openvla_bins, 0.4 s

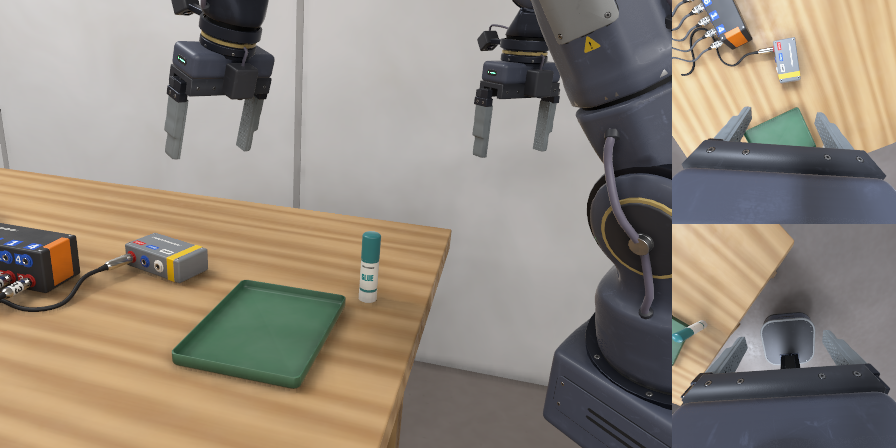R 262 -117 896, -4 94 34, 88 -13 46, 110. L -155 -100 746, -26 83 49, 71 -18 68, 92. Camera 1182, 4 -94 -34

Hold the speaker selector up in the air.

128 128 128 128 128 128 255 96 167 178 151 96 137 213
